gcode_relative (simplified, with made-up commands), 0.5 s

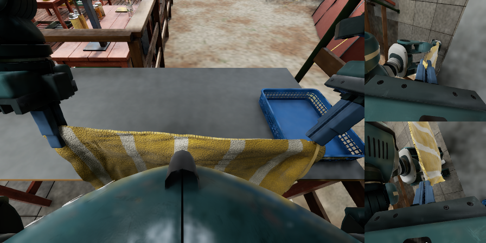R 238 -227 1130, -35 51 -79, 87 -13 -47, 3. L 245 221 1108, -42 0 -91, 91 0 -42, 3. Base. Head 0 52. Camera 104 0 1339, 62 0 -79, 0 -100 0

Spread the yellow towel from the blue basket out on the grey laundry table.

T1 G91 G1 X0.0 Y0.4 Z-47.6 A0.0 B0.0 C0.0 S0.0
T2 G91 G1 X0.0 Y0.0 Z-47.6 A0.0 B0.0 C0.0 S0.3
